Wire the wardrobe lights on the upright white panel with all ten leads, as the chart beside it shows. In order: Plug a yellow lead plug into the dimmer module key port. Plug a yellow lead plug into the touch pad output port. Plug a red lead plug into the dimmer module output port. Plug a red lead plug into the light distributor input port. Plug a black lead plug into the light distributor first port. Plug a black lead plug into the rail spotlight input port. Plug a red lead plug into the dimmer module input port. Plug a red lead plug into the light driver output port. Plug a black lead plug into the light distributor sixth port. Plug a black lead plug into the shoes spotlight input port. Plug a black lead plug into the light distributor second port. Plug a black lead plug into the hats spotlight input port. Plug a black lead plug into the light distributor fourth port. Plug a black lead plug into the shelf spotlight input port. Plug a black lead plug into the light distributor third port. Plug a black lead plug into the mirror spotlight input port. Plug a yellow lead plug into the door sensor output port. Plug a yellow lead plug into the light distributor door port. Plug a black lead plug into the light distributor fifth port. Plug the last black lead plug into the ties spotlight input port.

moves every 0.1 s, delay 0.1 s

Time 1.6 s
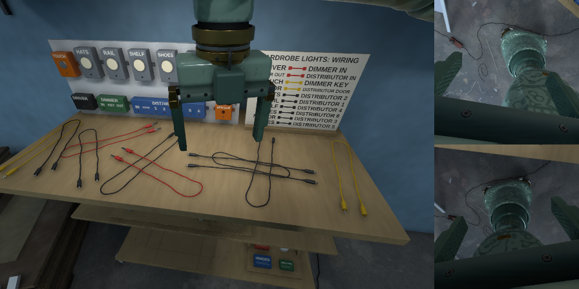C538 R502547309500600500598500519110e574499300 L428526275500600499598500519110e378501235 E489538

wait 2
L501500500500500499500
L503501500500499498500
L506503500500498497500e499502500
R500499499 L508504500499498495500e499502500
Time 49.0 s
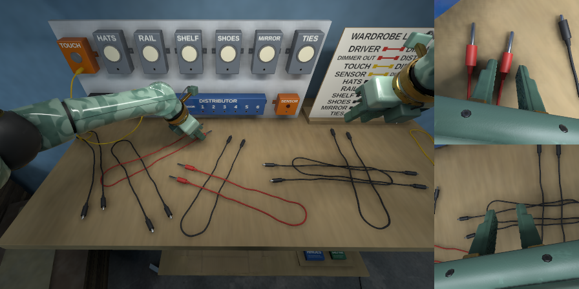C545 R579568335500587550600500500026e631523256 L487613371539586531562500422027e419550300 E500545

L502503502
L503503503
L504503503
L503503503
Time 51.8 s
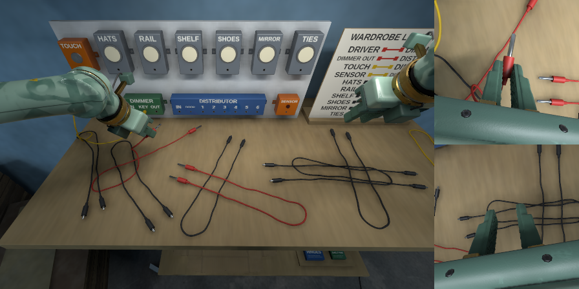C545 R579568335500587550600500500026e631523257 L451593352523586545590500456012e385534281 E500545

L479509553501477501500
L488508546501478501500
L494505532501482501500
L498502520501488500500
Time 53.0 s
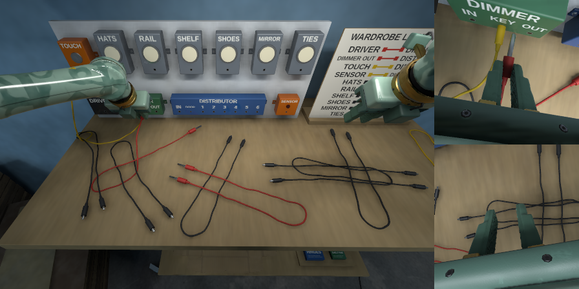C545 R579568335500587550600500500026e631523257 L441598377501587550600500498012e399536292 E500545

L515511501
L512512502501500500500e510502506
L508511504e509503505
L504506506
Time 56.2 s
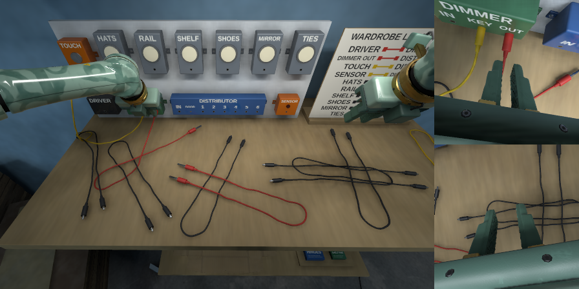C545 R579568335500587550600500500026e631523256 L448595376501586552600500497006e403535295 E500545

L525493442499517501500
L535497452499520501500
L542504486498521500500
L544509523498521500500
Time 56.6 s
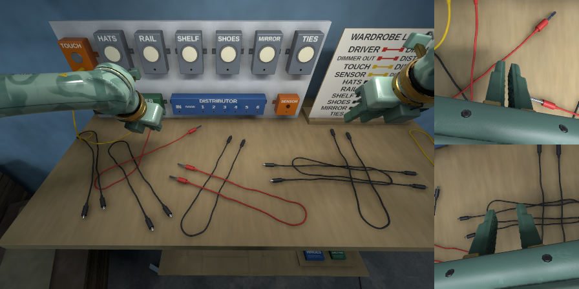C545 R579568335500587550600500500026e631523257 L459592355513586550596501473006e393531288 E500545

L539517545499522500500
L531523548500522500500
L521528538500521500500
L513531525501520500500
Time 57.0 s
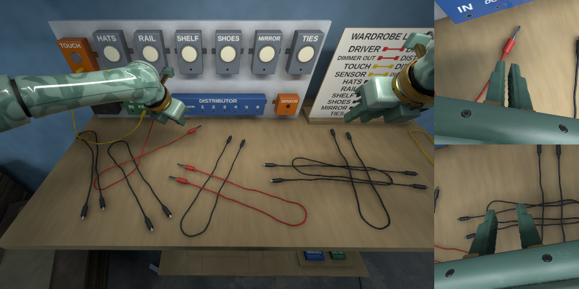C545 R579568335500587550600500500026e631523256 L474600372527587542583501445006e408538297 E500545

L507527513501516500500
L503519505501511500520
L501509501
hold
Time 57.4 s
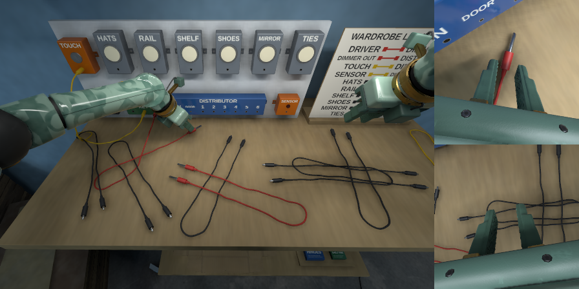C545 R579568335500587550600500500026e631523256 L477609377535586536570501429026e416548300 E500545

hold
hold
hold
L501508499499504499500
L502515499498507499500
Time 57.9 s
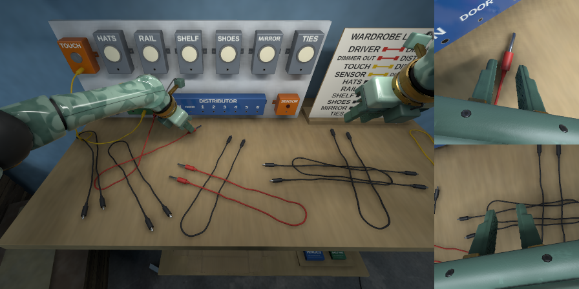C545 R579568335500587550600500500026e631523256 L477610377535586537570502429026e416549300 E500545

L504515503
L506510507500502500500
L505504505
L502501502500500500473
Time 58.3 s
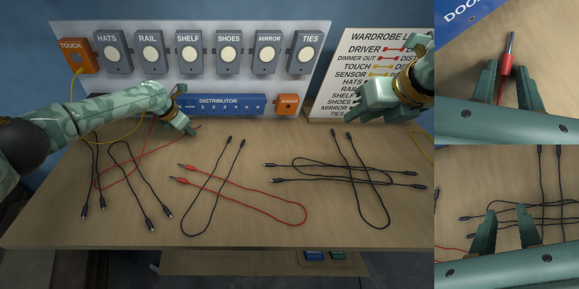C545 R579568335500587550600500500026e631523256 L478615379538587532565500424027e421553300 E500545

hold
L500501501
hold
hold
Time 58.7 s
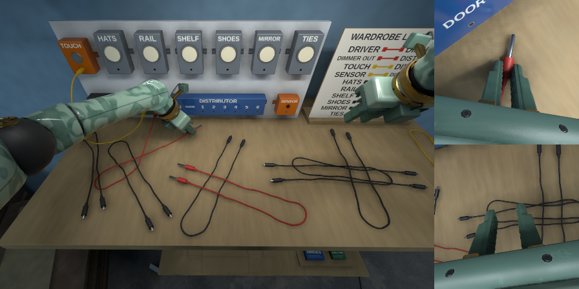C545 R579568335500587550600500500026e631523257 L479615379538587532565499424012e422554301 E500545

L500497500
L499491499
L497479498500498500500
L494471495500495500500e484479499
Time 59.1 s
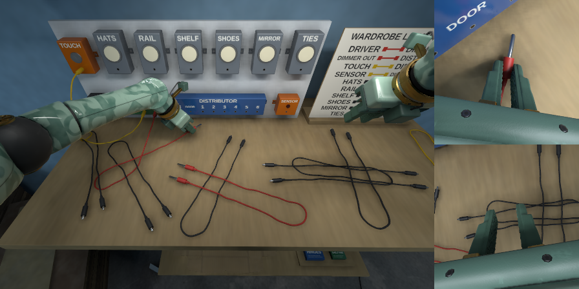C545 R579568335500587550600500500026e631523256 L479613379538587532566500425012e422553300 E500545

L487467491500487500500
L479470487500478500500
L472476485500471500500
L468483486500467500500
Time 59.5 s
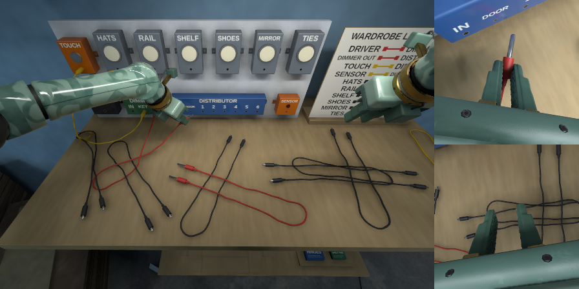C545 R579568335500587550600500500026e631523256 L472600375529586541582500442012e412542299 E500545

L470491496500465500500
L476496507500466500500
L486499511500473500500
L494499509500482500500
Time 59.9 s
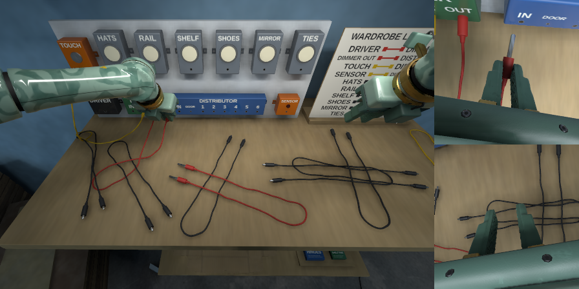C545 R579568335500587550600500500026e631523256 L461597375507587549599499487012e407535297 E500545

L498499504500491500500
hold
hold
hold
hold
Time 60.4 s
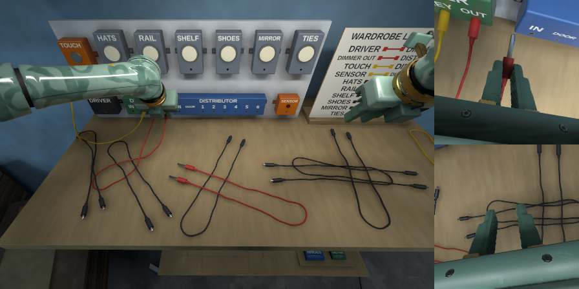C545 R579568335500587550600500500026e631523256 L460597377501587550600499498012e411534298 E500545

hold
L504501499
L510503500e509498503
L515508500500500501500
L515512501
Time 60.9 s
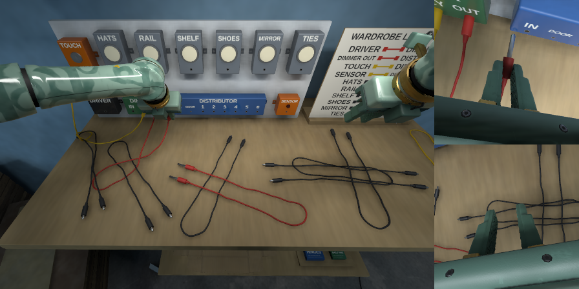C545 R579568335500587550600500500026e631523256 L463598377501587550600500498012e413534299 E500545

L512514503
L507511506500500500500
L503506507
L501502507
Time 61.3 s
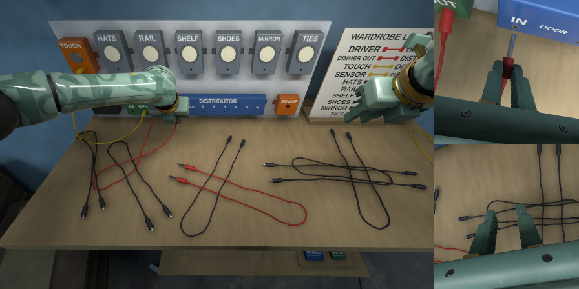C545 R579568335500587550600500500026e631523256 L467603378501587549600500498012e418537301 E500545

L500499507500500500500
L500499507
L501499509
L500499512
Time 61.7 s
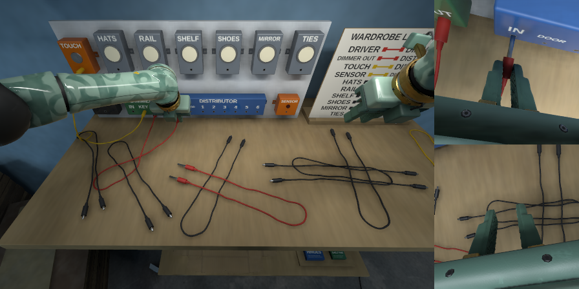C545 R579568335500587550600500500026e631523257 L467604382500587549600500498012e421538302 E500545

L500500513
L500500514
L500500514
L500500512
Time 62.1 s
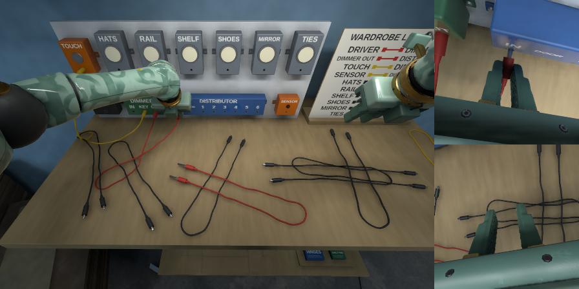C545 R579568335500587550600500500026e631524257 L468604387500588548600500499012e426540303 E500545

L500500513
L500500512
hold
hold
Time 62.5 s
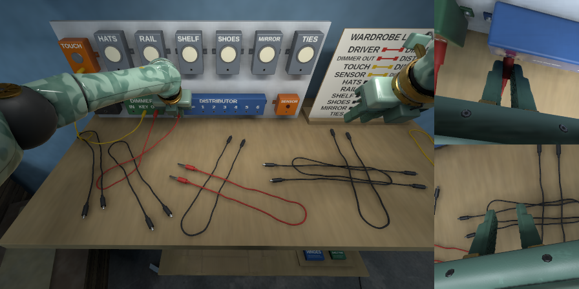C545 R579568335500587550600500500026e631523257 L468604389500588548600500499012e429541304 E500545

hold
L500500503
L500500500502500500512
hold
